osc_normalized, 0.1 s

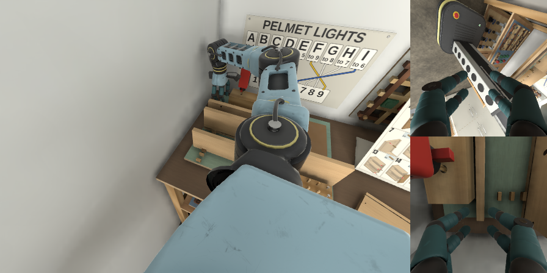R 332 -703 82, -10 -9 -99, -6 99 -9, 30, tips 19 -23 131, 19 23 131, -19 23 131, -19 -23 131. L 116 302 40, -28 -65 -71, 39 -75 54, 37, tips 19 27 131, 19 -26 131, -19 -27 131, -19 26 131. Base. Head -62 50. Camera 87 -69 577, 30 -57 -77, -88 -47 0

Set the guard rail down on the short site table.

[-0.001, 0.006, -0.049, 0.000, 0.000, 0.000, 0.47, 0.000, 0.000, 0.000, 0.000, 0.000, 0.000, 0.000, 0.000, 0.000, 0.000, 0.000, 0.000, 0.000, 0.000, 0.000, 0.000, 0.000, 0.000, 0.34, 0.000, 0.000, 0.000, 0.000, 0.000, 0.000, 0.000, 0.000, 0.000, 0.000, 0.000, 0.000, 0.000, 0.000, 0.000, 0.000, 0.000]
